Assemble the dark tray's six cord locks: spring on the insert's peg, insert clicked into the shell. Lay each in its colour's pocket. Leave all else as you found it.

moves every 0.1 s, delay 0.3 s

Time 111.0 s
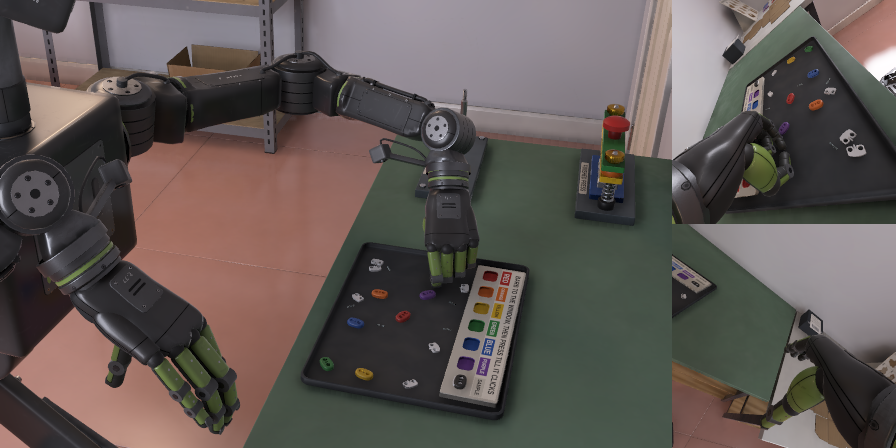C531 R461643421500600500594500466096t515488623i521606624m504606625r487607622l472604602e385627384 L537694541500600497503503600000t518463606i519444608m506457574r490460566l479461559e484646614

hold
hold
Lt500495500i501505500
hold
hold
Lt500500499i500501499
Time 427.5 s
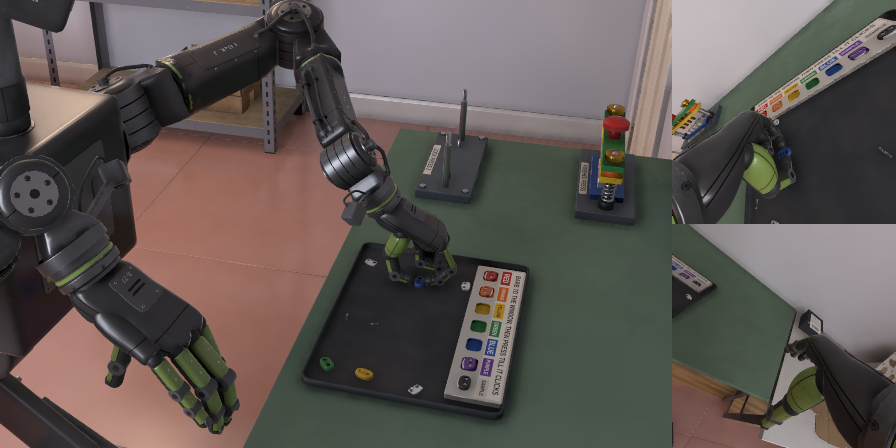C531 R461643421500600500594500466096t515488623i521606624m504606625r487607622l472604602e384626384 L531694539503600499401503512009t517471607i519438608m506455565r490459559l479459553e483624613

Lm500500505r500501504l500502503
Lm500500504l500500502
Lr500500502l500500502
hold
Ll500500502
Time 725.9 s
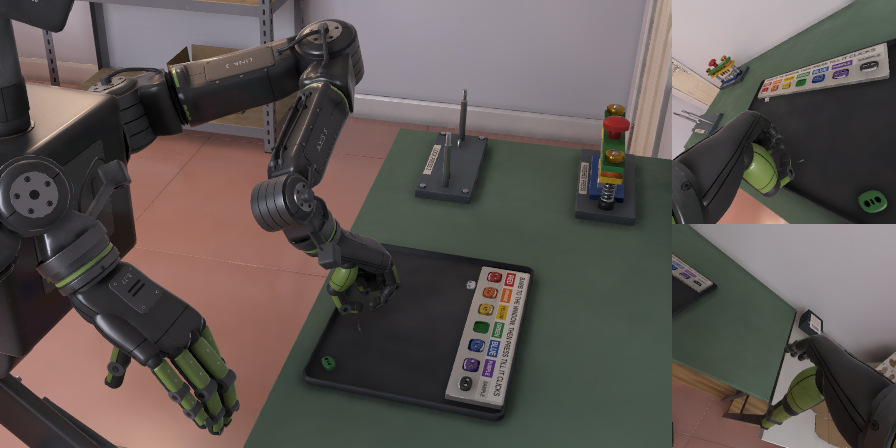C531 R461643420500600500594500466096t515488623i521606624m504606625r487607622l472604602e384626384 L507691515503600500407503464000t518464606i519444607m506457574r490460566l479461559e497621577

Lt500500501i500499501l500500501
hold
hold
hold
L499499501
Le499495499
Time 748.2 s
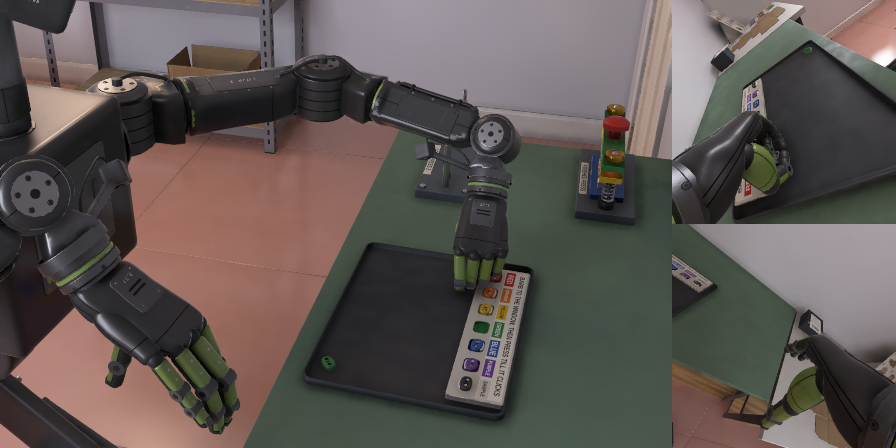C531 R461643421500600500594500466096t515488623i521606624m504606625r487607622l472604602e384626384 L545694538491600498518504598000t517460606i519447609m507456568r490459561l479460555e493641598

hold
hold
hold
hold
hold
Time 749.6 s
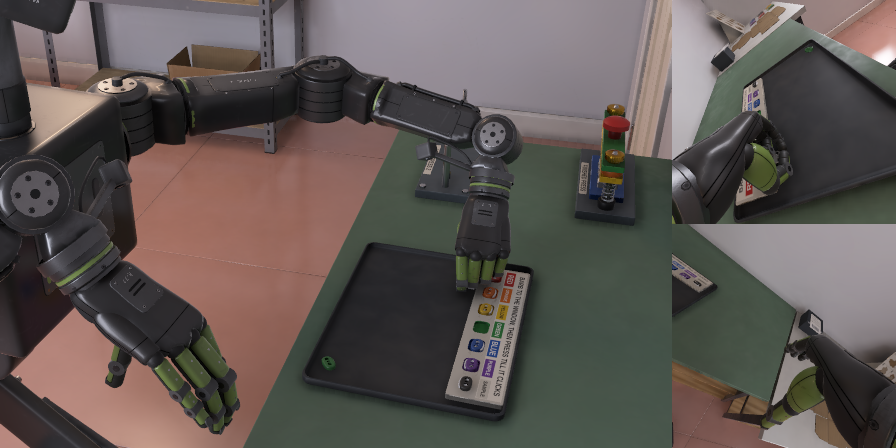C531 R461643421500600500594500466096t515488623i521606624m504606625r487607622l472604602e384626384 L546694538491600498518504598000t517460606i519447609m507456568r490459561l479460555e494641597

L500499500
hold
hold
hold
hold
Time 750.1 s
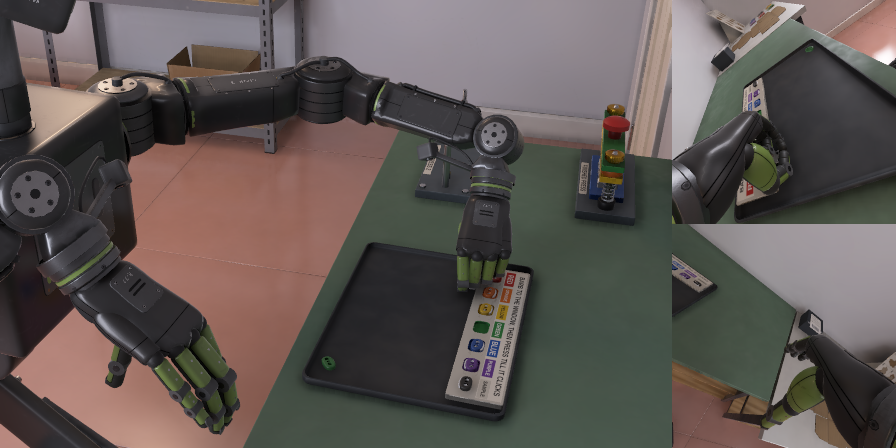C531 R461643421500600500594500466096t515488623i521606624m504606625r487607622l472604602e384626384 L546694538491600498518504598000t517460606i519447609m507457568r490459561l479460555e494641597

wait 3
L500498500
L501498500
hold
L500499500
L500499500
L500499500
L500499500
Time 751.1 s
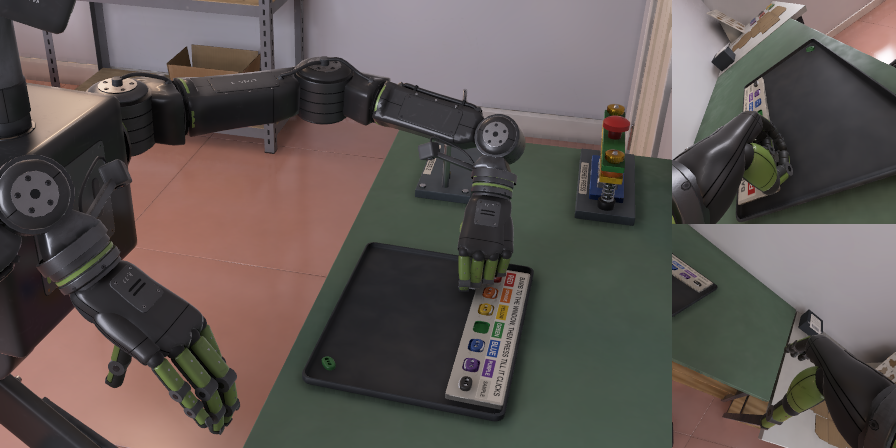C531 R461643421500600500594500466096t515488623i521606624m504606625r487607622l472604602e384626384 L547694538491600498518504598000t517460606i519447609m507457568r490459561l479460555e494641596

hold
hold
hold
hold
Lt501495498i501505497m500500499r500499498l500500499
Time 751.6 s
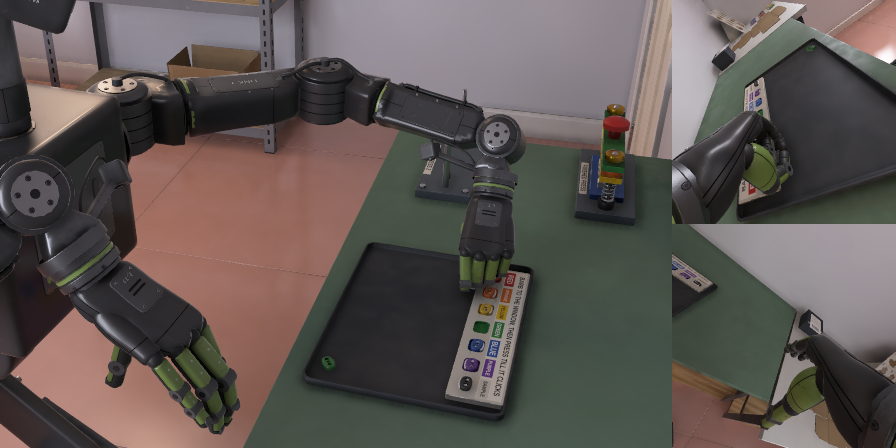C531 R461643421500600500594500466096t515488623i521606624m504606625r487607622l472604602e384626384 L547694538491600498518504598000t517460606i519447609m507456568r490459561l479460555e494641596

L500499500m500499498l500499498
Lm500500497r500499497
L500499500i501506496m500500497r500499497l500499498
Lm500500497l500499498
hold
hold
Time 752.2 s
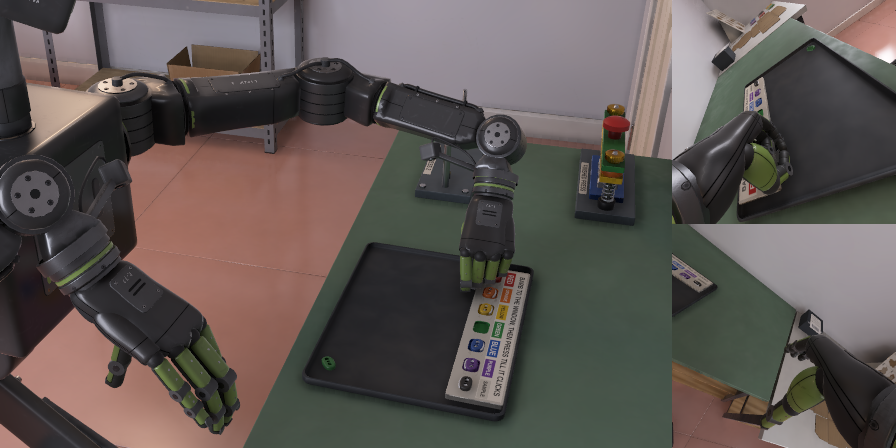C531 R461643421500600500594500466096t515488623i521606624m504606625r487607622l472604602e384626384 L547694538491600498518504598000t517460607i519447609m507456565r490458558l478459553e494641595

Lt501494497m500499499r499499499
hold
hold
L500499500
hold
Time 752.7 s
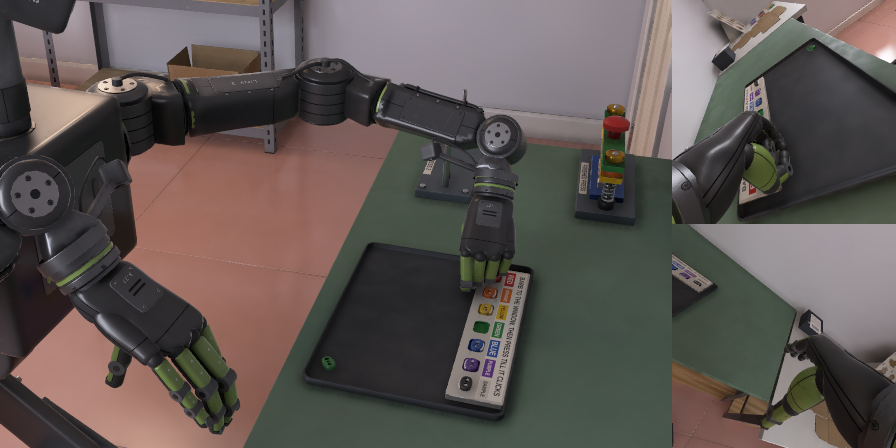C531 R461643421500600500594500466096t515488623i521606624m504606625r487607622l472604602e384626384 L547694538491600498518504598000t517460607i519447608m507455563r490457556l478458551e494642595

L500498500
hold
hold
hold
hold
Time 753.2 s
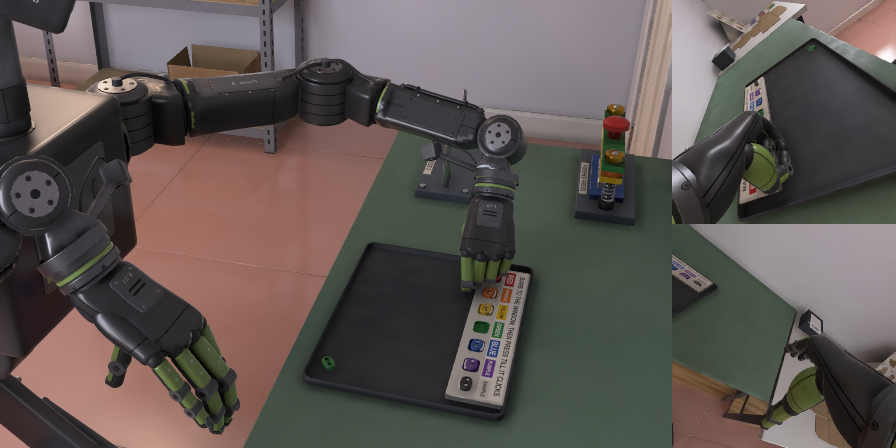C531 R461643421500600500594500466096t515488623i521606624m504606625r487607622l472604602e384626384 L548694537491600498518504598000t518460607i519447608m507455563r489457556l478458551e495641595

hold
Lt500495497i501503499
Lt499497498i500501500m500500502r500501501l501501501
L500499500m500501503r500501502l501501502
Lm500501504r500501503
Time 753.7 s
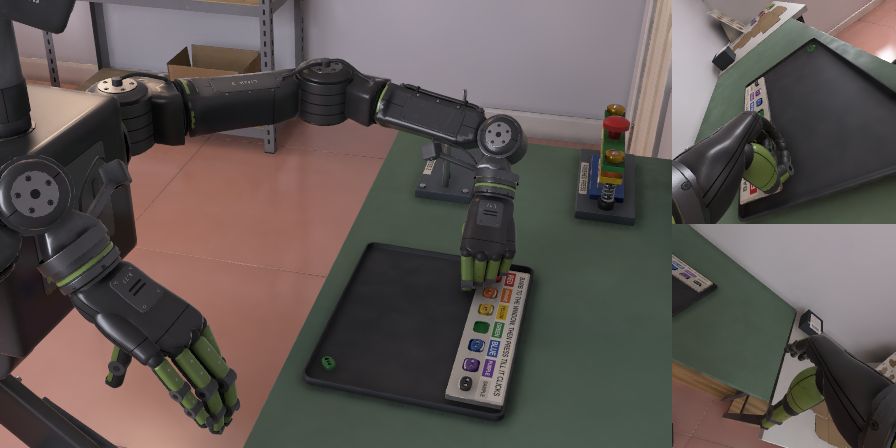C531 R461643421500600500594500466096t515488623i521606624m504606625r487607622l472604602e384626384 L548694537491600498518504598000t518461607i519448607m507455563r489457556l478458551e495641595

Lt499496498l500501502
hold
hold
Lt500495497i501503499
hold
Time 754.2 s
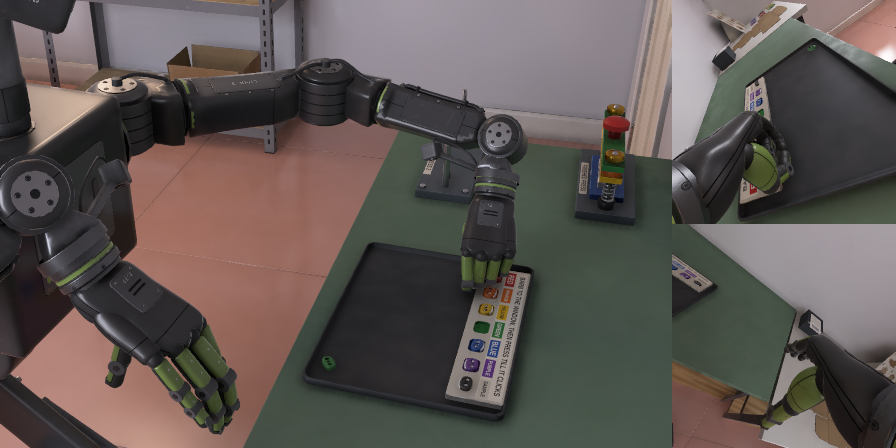C531 R461643421500600500594500466096t515488623i521606624m504606625r487607622l472604602e384626384 L548694537491600498518504598000t518461607i519448608m507456567r490458559l478460554e495641595

Lm500500499r500500499l501499499
Lt500496497i500502499
Lm499500500l501500500
Lr500500501
L500499500m500500502
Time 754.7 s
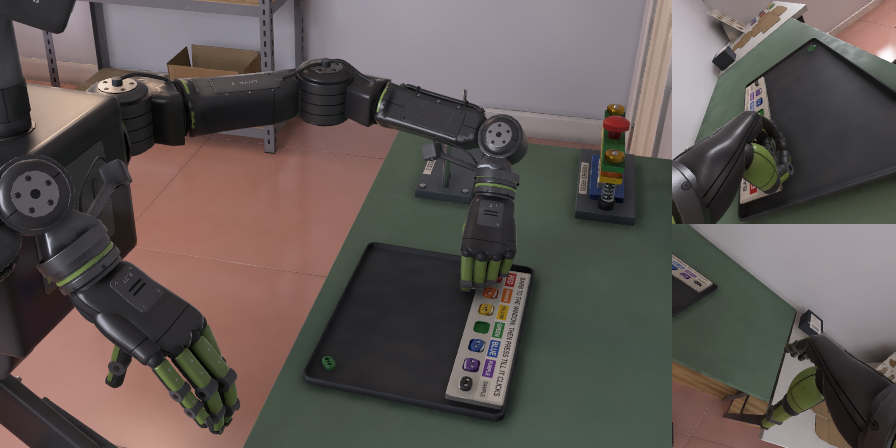C531 R461643421500600500594500466096t515488623i521606624m504606625r487607622l472604602e384626384 L548694537491600498518504598000t518460607i520447608m507456566r490458559l478459553e495641595

hold
hold
Li500503499
Lt499495497i500504498m500500499
Lt500495497m500500498r500500499l500499499
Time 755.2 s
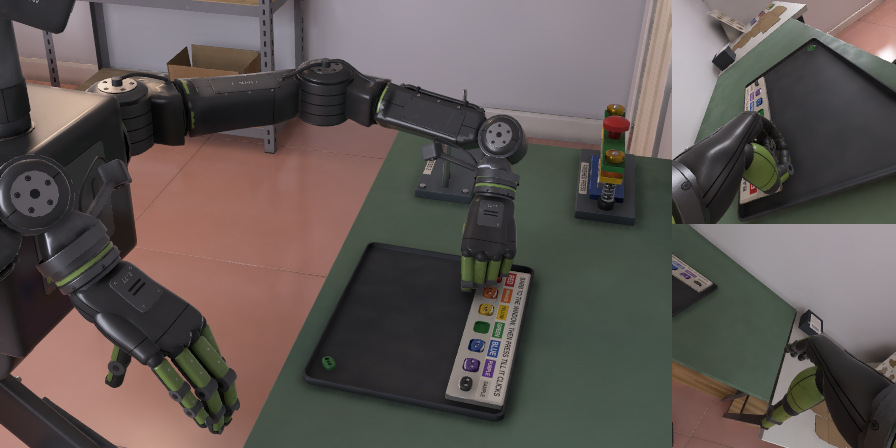C531 R461643421500600500594500466096t515488623i521606624m504606625r487607622l472604602e384626384 L548694537491600498518504598000t518460607i519447608m507456568r490458560l479460554e495642595

Lt500496498i501503499
Li501503498
Lt500495497i501504498
Lt499497498i500503499
Lm500500501r500500501l501501501
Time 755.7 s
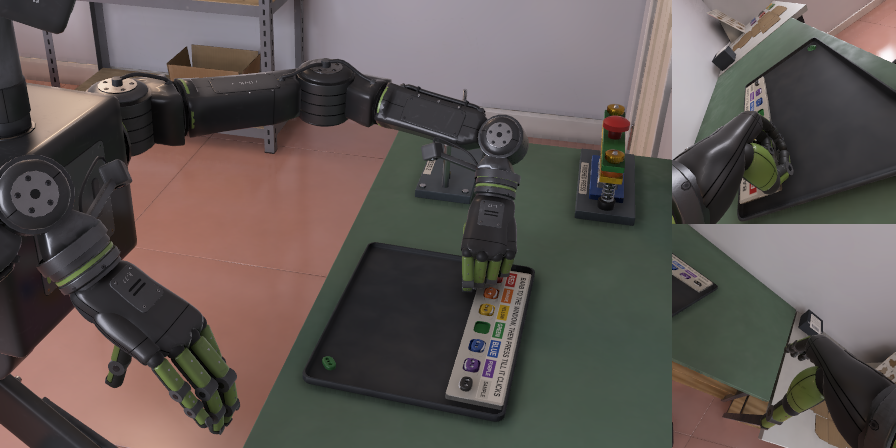C531 R461643421500600500594500466096t515488623i521606624m504606625r487607622l472604602e384626384 L548694537491600498518504598000t518460607i519447609m507456566r490458559l478459553e495642594

hold
L499499501t500496498i501503498
L498499501m500500501
L496499501
L495499501
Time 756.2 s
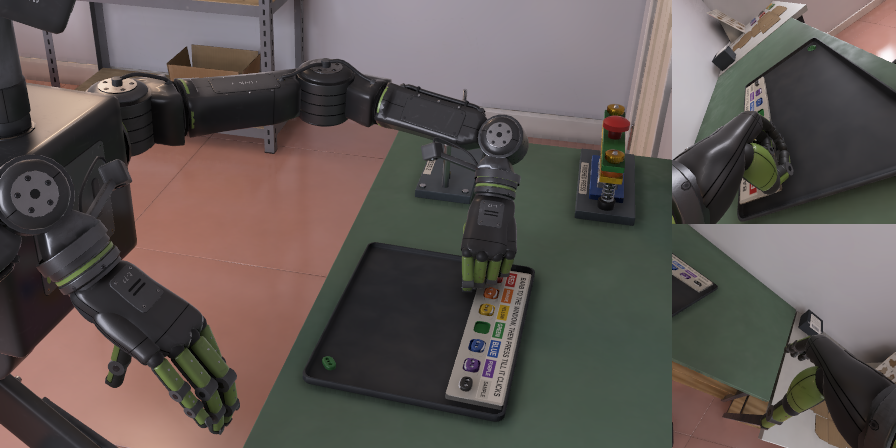C531 R461643421500600500594500466096t515488623i521606624m504606625r487607622l472604602e384626384 L548694537491600498518504598000t518460607i519447609m507456567r490458560l479460554e495642595

L495498502
L495498501
L496499501499499500500
L497499501
L498499501
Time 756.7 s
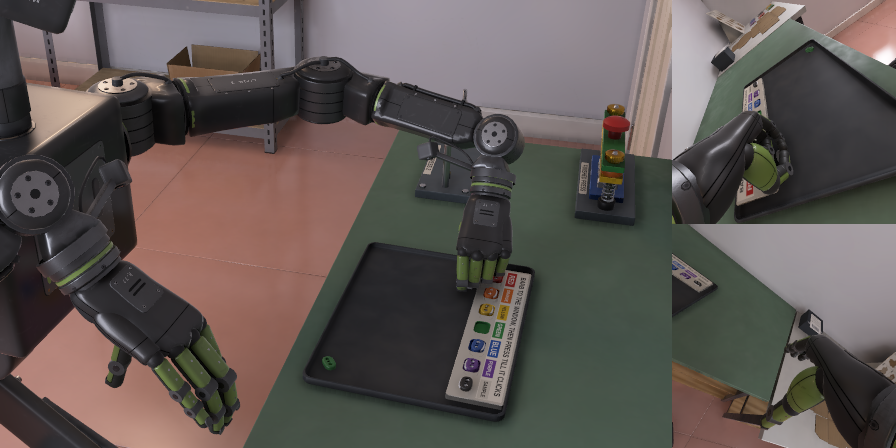C531 R461643421500600500594500466096t515488623i521606624m504606625r487607622l472604602e384626384 L546694538491600498518504598000t518460607i519447609m507456567r490458560l479460554e494641597

hold
hold
hold
hold
Lt500498499i500502499
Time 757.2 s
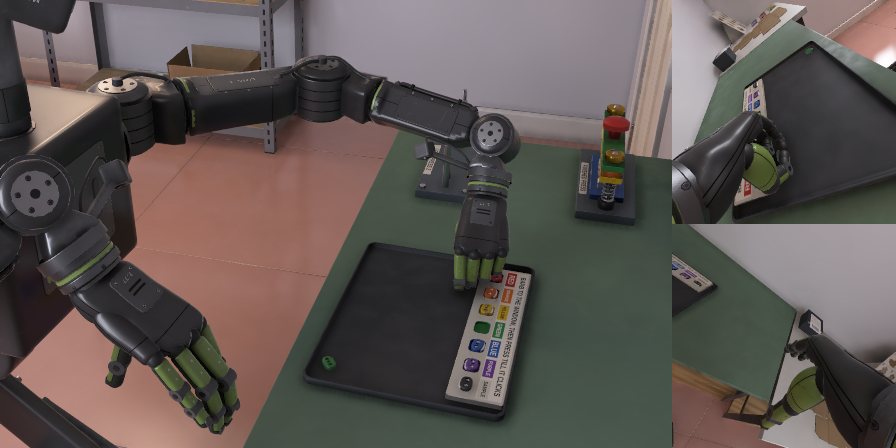C531 R461643421500600500594500466096t515488623i521606624m504606625r487607622l472604602e384626384 L545694538491600497518504598000t518460607i519447609m507456567r490458560l479460554e493642598

Lt500499500i500501500
Lt500502500i500498500
Lt500504500i500496500
Lt500512501i499487500m500500503r500500502l500500502
Lt500510500i499489499m500500505r500502503l500500503
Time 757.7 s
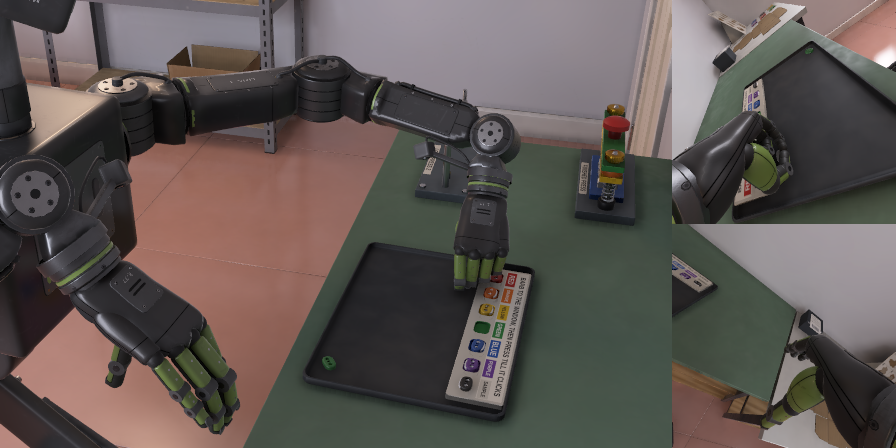C531 R461643421500600500594500466096t515488623i521606624m504606625r487607622l472604602e384626384 L545694538491600497518504598000t518461607i519447609m507456567r490458560l479460554e493642598

Li499492499m500500505r500501505
Lt500502499i499498499r500501503
Lm500500502r500500502l500500502
Lr500500502
hold
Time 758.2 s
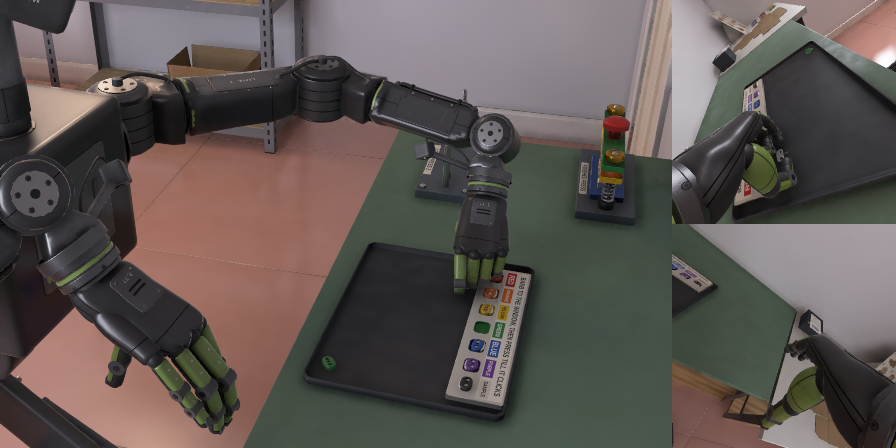C531 R461643421500600500594500466096t515488623i521606624m504606625r487607622l472604602e384626384 L545694538491600497518504598011t518471607i518435608m507456573r490460564l478460557e493642598

Ll500501501
hold
Ll501501501
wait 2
L499497501
L499495501
L499492500
L497490498500501500500e502492499
L491490491500503500500
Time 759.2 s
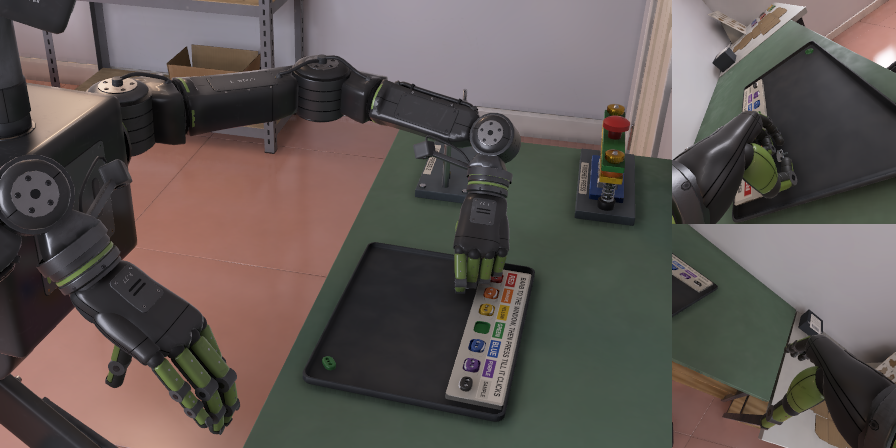C531 R461643421500600500594500466096t515488623i521606624m504606625r487607622l472604602e384626384 L545693538491600497518504598011t518471606i518435608m507456574r490460566l479461560e493641598

L484491482500506499500t500499500i500501500
L474491472500510498500t500496499i500504499m500500499r500500498l500500499
L466489465499512498500t500499500i500501500m499500500r500500499l500499500
L463489462499513498500r499500500l500499500e504494492
L464492462499513498500m500500501r500500501l500500501e505495489
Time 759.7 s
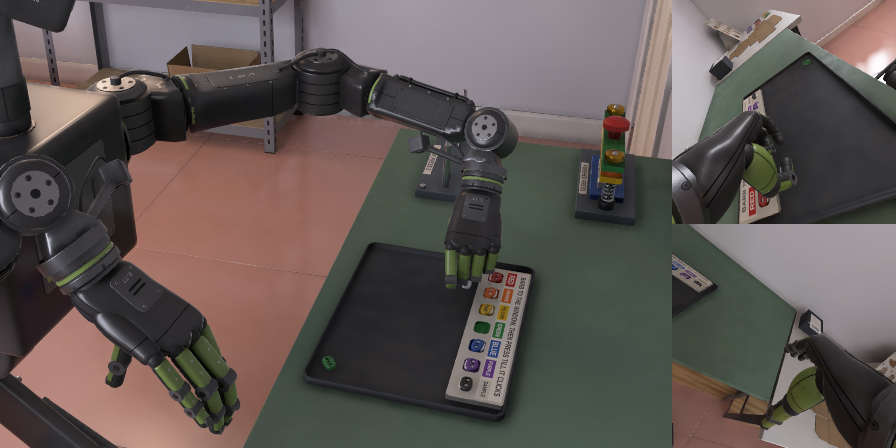C531 R461643421500600500594500466096t515488623i521606624m504606625r487607622l472604602e384626384 L539689531492600498527504596009t518470606i518436607m507456574r490460566l479461560e493638598

L464496462499513499500m500500501e506496485
L464499462499514499500
L464502463499514498500
L464504462498513498500
L463508462498513499500e507503475
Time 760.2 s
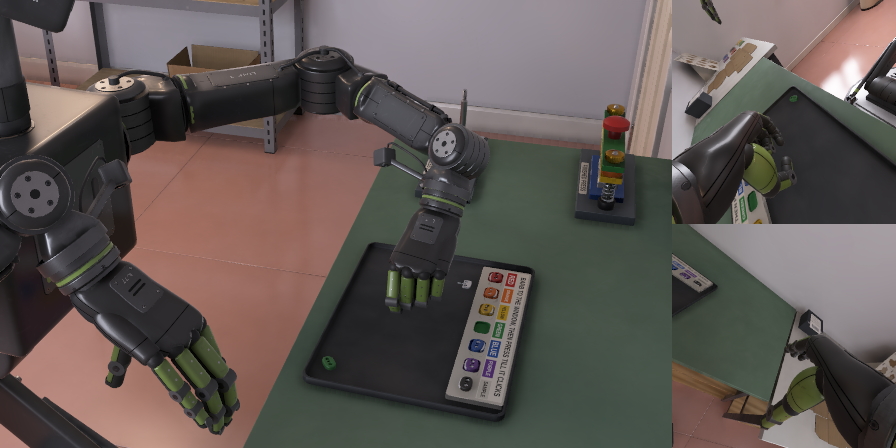C531 R461643421500600500594500466096t515488623i521606624m504606625r487607622l472604602e384626384 L519686510495600499550504587009t518470606i518436608m506457574r490460566l479461560e496636592

L466510465498512499500
L474508474499509499500
L483505483499506499500
L492502493
L497500500499501500500
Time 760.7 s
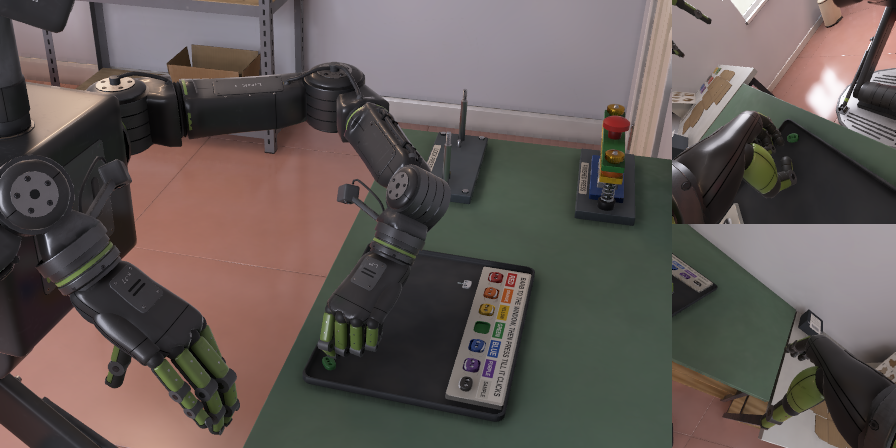C531 R461643420500600500594500466096t515488623i521606624m504606625r487607622l472604602e384626384 L502690492497600497568504573009t518470606i518436608m506457574r490460566l479461560e499638579

hold
L500499501
hold
hold
hold
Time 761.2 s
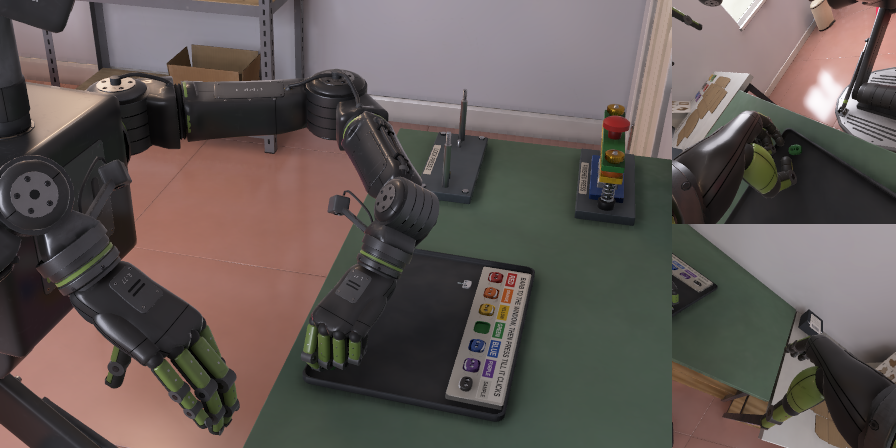C531 R461643420500600500594500466096t515488623i521606624m504606625r487607622l472604602e384626384 L500691490498600497570504571009t518470606i518436608m506457574r490460566l479461560e499639577

hold
hold
L500499502
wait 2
L495501505501500500500
L491503508501499500500
L493504507
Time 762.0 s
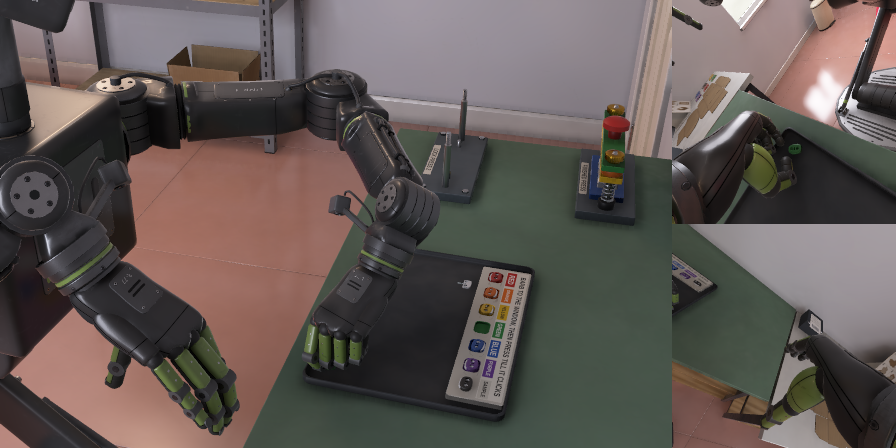C531 R461643420500600500594500466096t515488623i521606624m504606625r487607622l472604602e384626384 L500691490498600497570504571009t518470606i518436608m506457574r490460566l479461560e499639577

L497505503
L500504501
L500502501
hold
L499500501
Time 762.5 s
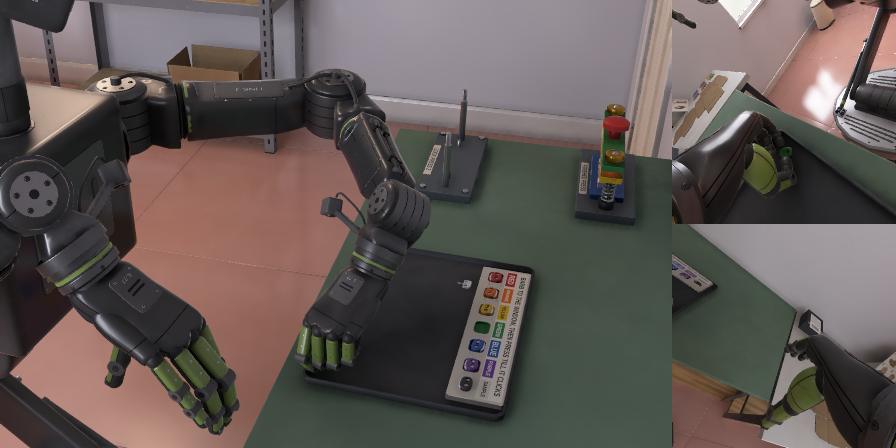C531 R461643420500600500594500466096t515488623i521606624m504606625r487607622l472604602e384626384 L497693492498600498569503572009t518470606i518436608m506457574r490460566l479461560e499640579

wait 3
Lt500495500i501505500
hold
hold
Lt500498500i500505500
Lt500501499i500502499l500500499
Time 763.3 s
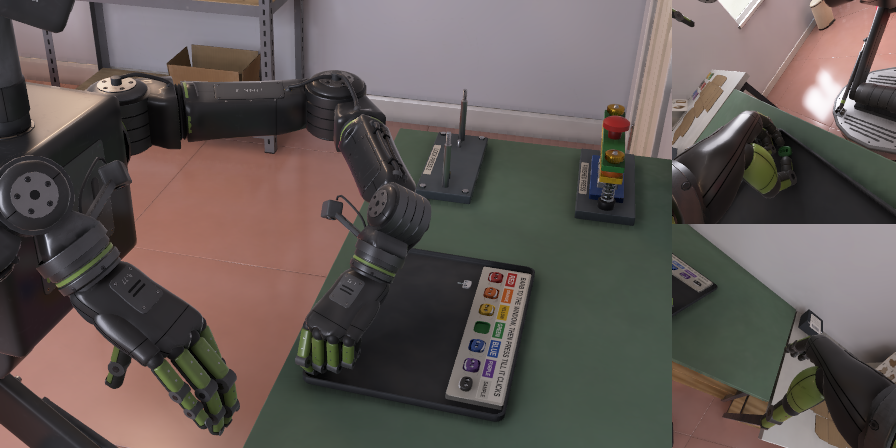C531 R461643420500600500594500466096t515488623i521606624m504606625r487607622l472604602e384626384 L497694492498600498569503572006t518468607i518438608m506457574r490460566l479461560e499640579

Lt500499498i500504498m500500497r500500497l500500497
Ll501500497
Lt500497499i500504499m500500497r500500497
Lm500500497r500500497l501499497
Lm500500497r500500497
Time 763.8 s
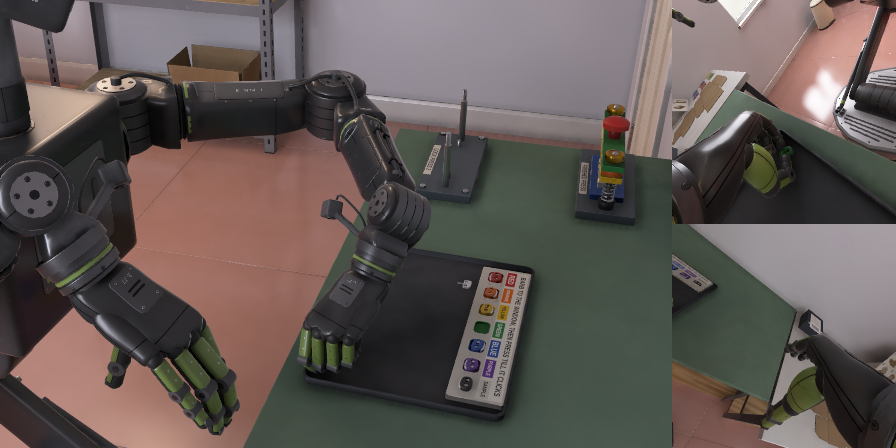C531 R461643420500600500594500466096t515488623i521606624m504606625r487607622l472604602e384626384 L497694492498600498569503572002t518467605i518442607m506457573r490460565l478461558e499640579

Li501504498m500500497r500500497
L500499501m500500497r500499498l500499498
L500497501r500499498
L500494501m500499498
L499490501e501493500
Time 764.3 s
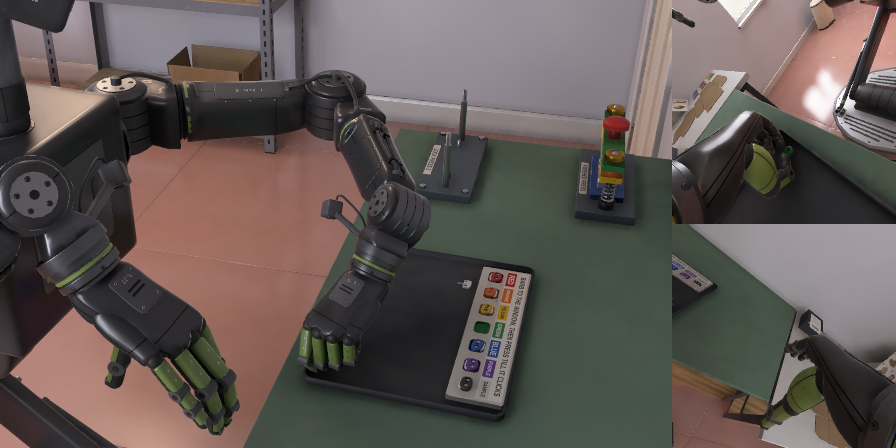C531 R461643420500600500594500466096t515488623i521606624m504606625r487607622l472604602e384626384 L497694492498600498569503572001t517466606i518442608m506456568r490460560l479460555e499640579

L502488505500502500500e499490502
L508489512500505500500e499496505
L516490523500509500500e498499508
L523488534500513500500e498497509
L528488541500516500500e498499509
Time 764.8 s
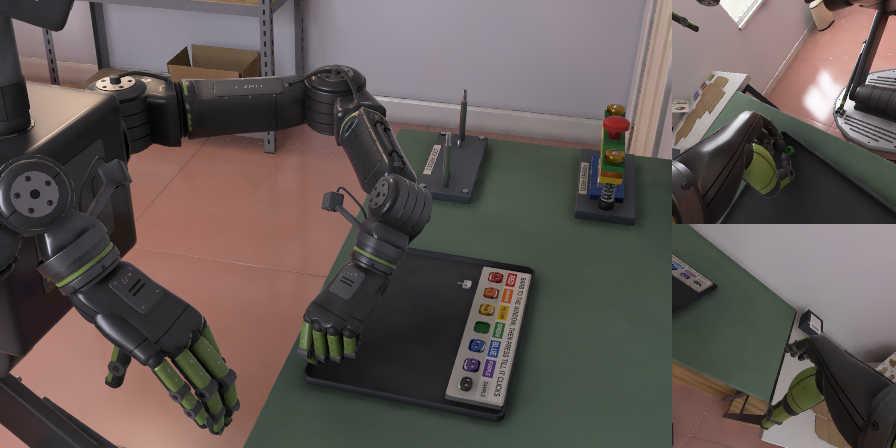C531 R461643420500600500594500466096t515488623i521606624m504606625r487607622l472604602e384626384 L498690493498600498571503570002t518466606i519442608m506455566r490459559l479459553e499638580

L529490543500517500500e498499507
L529496542501517500500e500499501
L529501542501517500500e500500499
L529505542501517500500e501501496
L529509543501517500500e502504494
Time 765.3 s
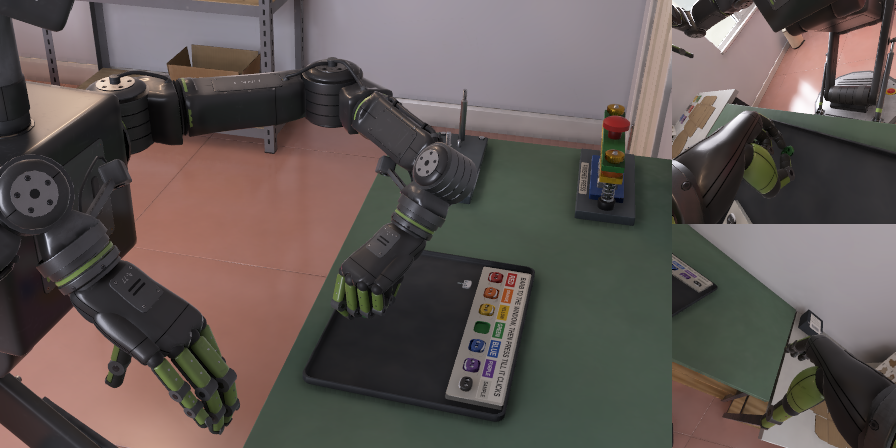C531 R461643421500600500594500466096t515488623i521606624m504606625r487607622l472604602e384626384 L512685512497600497587504550002t518466606i519442608m506455566r490459559l479459553e498637584

L526510538501515500500e502504491
L519509528501512499500
L511506517501508499500
L504502507
hold
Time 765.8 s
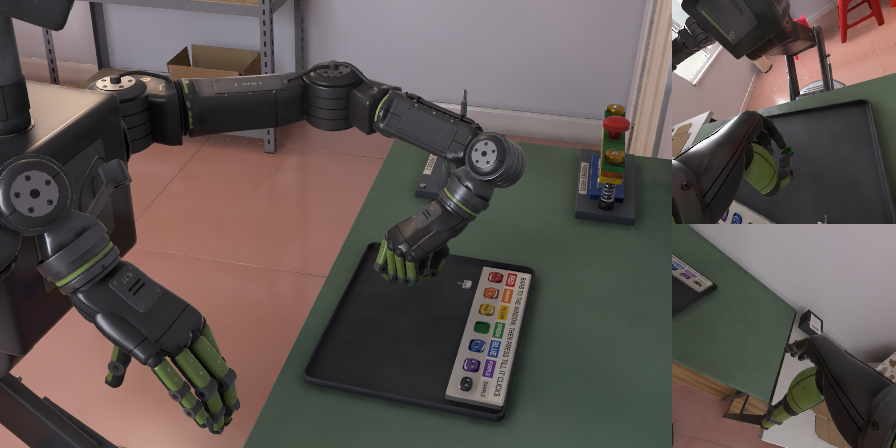C531 R461643421500600500594500466096t515488623i521606624m504606625r487607622l472604602e384626384 L528689533496600498597504523002t518466606i519442608m506455566r490459559l479459553e499639582

hold
hold
hold
hold
hold
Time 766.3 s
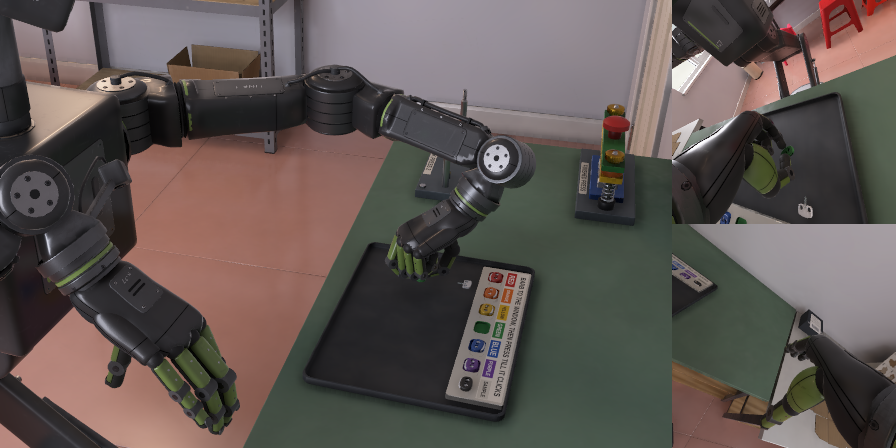C531 R461643421500600500594500466096t515488623i521606624m504606625r487607622l472604602e384626384 L530690536497600499598503518002t518466606i519442608m506455566r490459559l479459553e499639581

L499499500
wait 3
L499503500
L499507500499500500500
L500507500
L500505501
L499503501
L499502501
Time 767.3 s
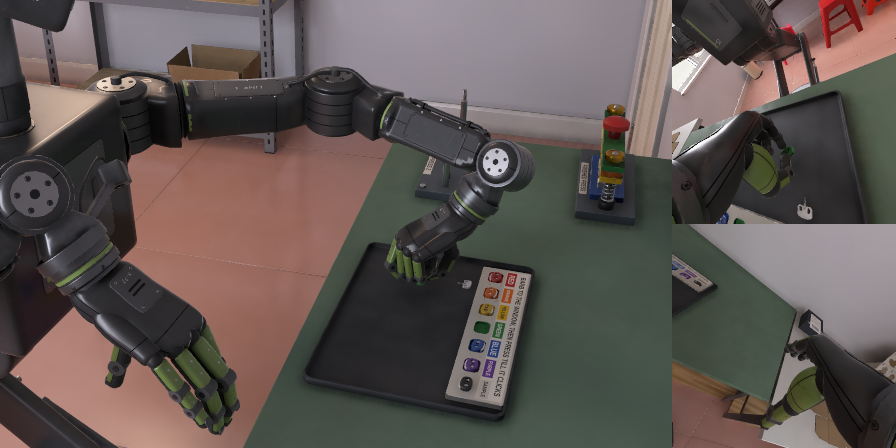C531 R461643421500600500594500466096t515488623i521606624m504606625r487607622l472604602e384626384 L529692535497600498598504518002t518466606i519442608m506455566r490459559l479459553e499640581

hold
hold
Li501503498r500499499
Lt500499500i500501500r500499500
Lt500501500i500499500r500501500
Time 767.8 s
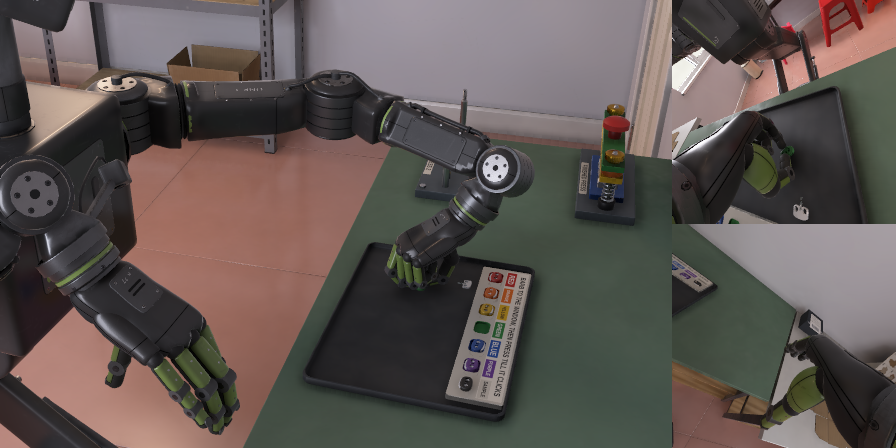C531 R461643421500600500594500466096t515488623i521606624m504606625r487607622l472604602e384626384 L530694535497600498598503518002t518466606i519442608m506455566r490459559l479459553e499641581

Lt500504501i499497500r500501500
Lt500506501i499495500
Lt500503500i499494500m500500502r500500502l500501501
Lt500501500m500501505l500500502
Lm500500506l500500503
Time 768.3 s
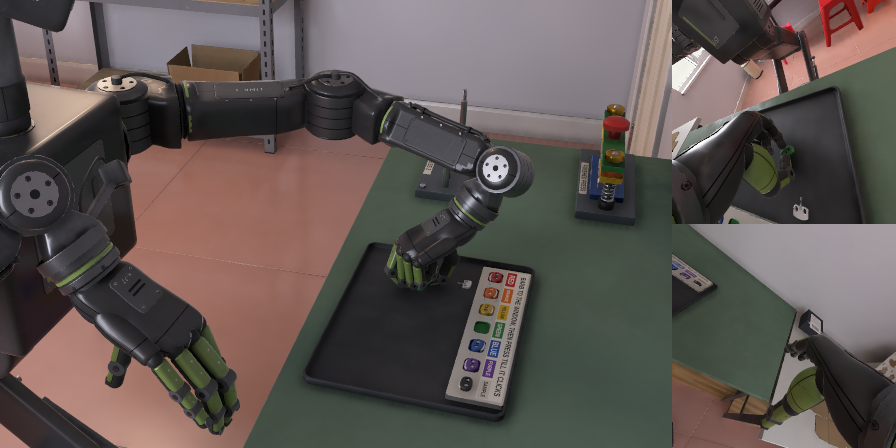C531 R461643421500600500594500466096t515488623i521606624m504606625r487607622l472604602e384626384 L530694535497600498598503518005t518468606i518440608m506455566r491459559l479459553e499641581

Lm500501505r500500502l500500503
Lm500500504
Lm500500502r499500502l500500502
Lr499500502
Lm500500501l500500501
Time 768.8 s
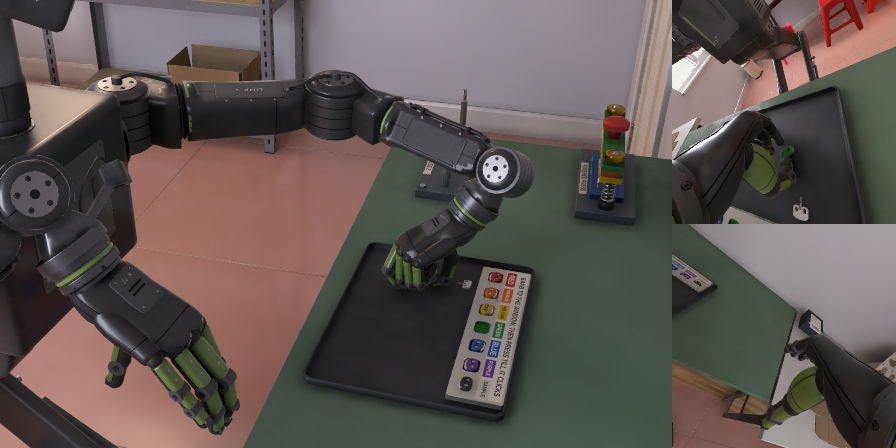C531 R461643421500600500594500466096t515488623i521606624m504606625r487607622l472604602e384626384 L530694535497600498598503518009t518470606i518435608m506457573r491460562l478460557e499641581

Lr500500502l500501501
Lr500500502
hold
Ll501501501
Lr500500501
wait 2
L499497500
L499496500
L499493500
L500491501500499500500t500501500
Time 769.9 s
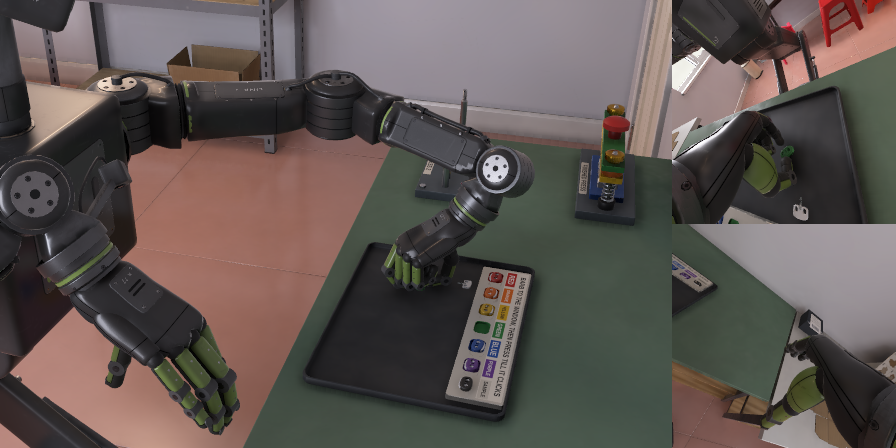C531 R461643421500600500594500466096t515488623i521606624m504606625r487607622l472604602e384626384 L530694535497600498598503518009t518470606i518435608m506457574r490460566l479461560e499641581

L505491501500493500500
L510493502500485500500
L516493502500475500500e499497505
L521493503500468500500e498496509
L523495503500466499500e498498510
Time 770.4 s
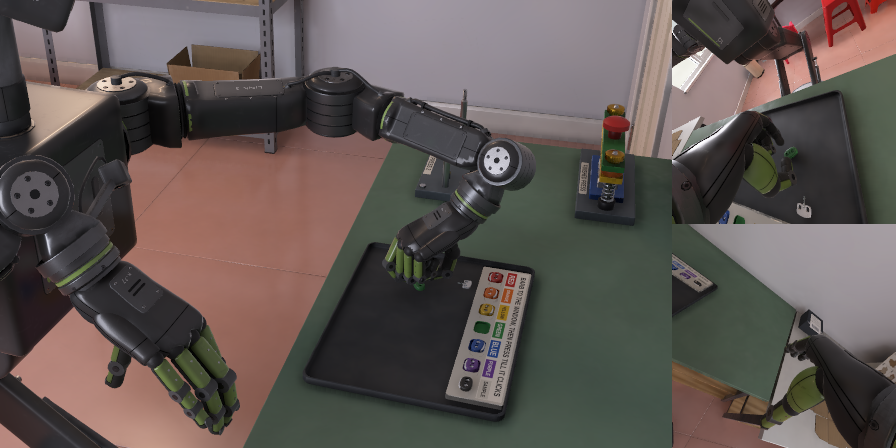C531 R461643420500600500594500466096t515488623i521606624m504606625r487607622l472604602e384626384 L531690535497600498597504525010t518471606i518435608m506457574r490460566l479461560e499640581

L523498503500465499500e497501513
L522502502500465500500e496501515
L522505503499466500500
L518505502499473499500
L512504501500481499500
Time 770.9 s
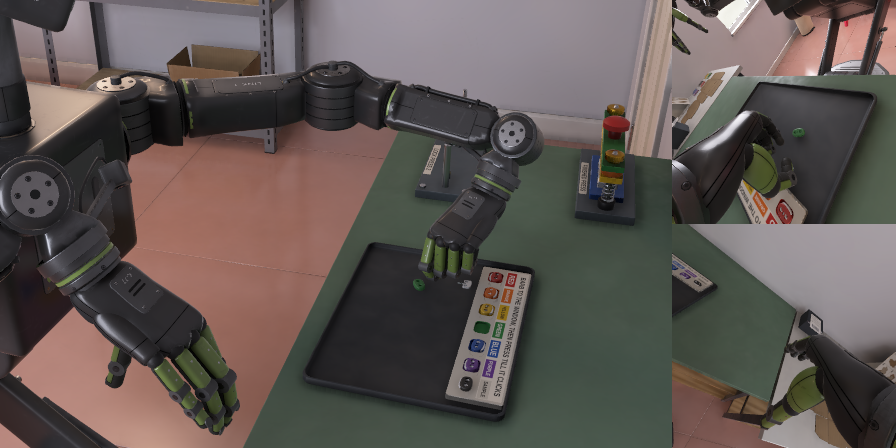C531 R461643421500600500594500466096t515488623i521606624m504606625r487607622l472604602e384626384 L543688536498600497565504576010t518471606i518435608m506457574r490460566l479461560e497639587

L506502500500490499500
hold
hold
L499499501500500500500
hold
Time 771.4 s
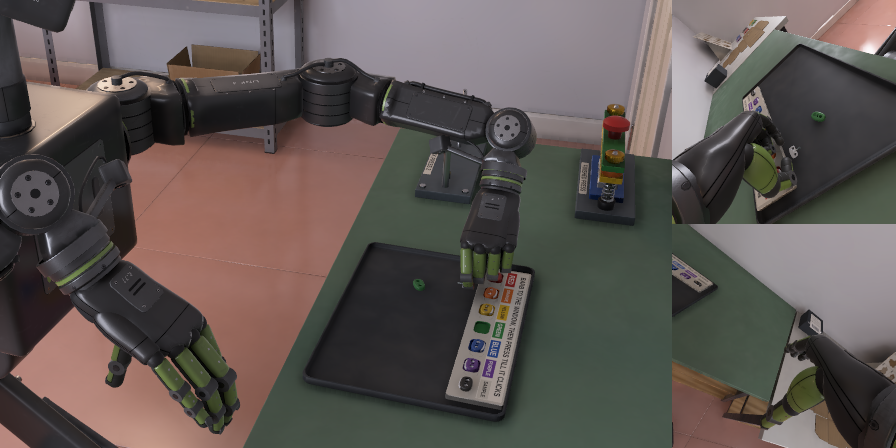C531 R461643421500600500594500466096t515488623i521606624m504606625r487607622l472604602e384626384 L550691536499600496533504594010t518471606i518435608m506457574r490460566l479461560e496640591

hold
hold
L495502502
L491505503500499500500
L493505503
L497504501
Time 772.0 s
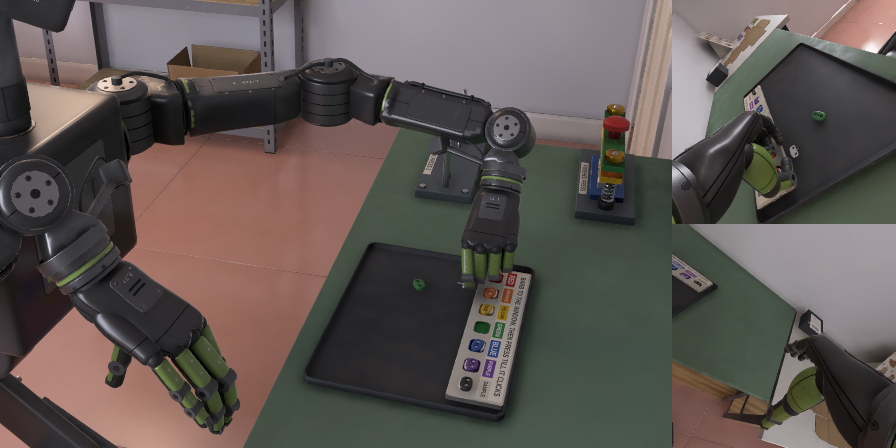C531 R461643421500600500594500466096t515488623i521606624m504606625r487607622l472604602e384626384 L549691537499600496533504594010t518471606i518435608m506457574r490460566l479461560e496640592

L499503500
L500502500
hold
L499500500
hold
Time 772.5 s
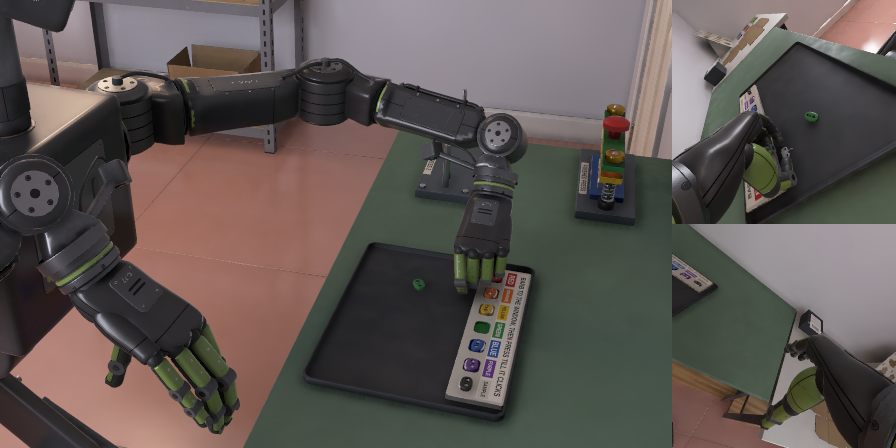C531 R461643421500600500594500466096t515488623i521606624m504606625r487607622l472604602e384626384 L548694537499600497532504595010t518471606i518435608m506457574r490460566l479461560e495642595

hold
hold
hold
hold
hold
